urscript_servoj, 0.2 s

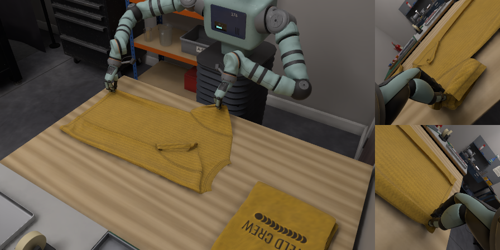R joints 45 68 -46 95 72 -61 51, 554 -336 32, -6 -1 -100, 99 11 -6, 0, tips 13 30 106, 17 42 105, 6 44 106. L joints 39 48 -45 136 70 -127 120, 401 159 67, -6 -1 -100, -99 -11 6, 0, tips 13 -31 105, 18 -42 106, 6 -41 105. Torso joints 231. Base. Camera 1394 729 923, -61 -46 -65, -60 80 1
servoj([0.7783, 1.1878, -0.8026, 1.6663, 1.2513, -1.0677, 0.8870]) # right
rq_move(255) # right
set_thumb([0.013, 0.030, 0.106]) # right
set_index([0.017, 0.042, 0.105]) # right
set_middle([0.006, 0.044, 0.106]) # right
servoj([0.6810, 0.8405, -0.7808, 2.3700, 1.2257, -2.2101, 2.0912]) # left
rq_move(255) # left
set_thumb([0.013, -0.031, 0.105]) # left
set_index([0.018, -0.042, 0.106]) # left
set_middle([0.006, -0.041, 0.105]) # left
set_torso([0.231])
set_base([0.000, 0.000, 0.0000])

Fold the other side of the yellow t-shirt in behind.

servoj([0.8244, 1.1803, -0.8120, 1.6344, 1.3234, -1.1212, 0.8669]) # right
set_thumb([0.017, 0.065, 0.088]) # right
set_index([0.016, 0.021, 0.095]) # right
set_middle([0.004, 0.032, 0.099]) # right
servoj([0.7619, 0.8560, -0.7312, 2.3319, 1.3832, -2.2473, 2.1002]) # left
set_thumb([0.017, -0.065, 0.087]) # left
set_index([0.015, -0.022, 0.094]) # left
set_middle([0.004, -0.032, 0.099]) # left
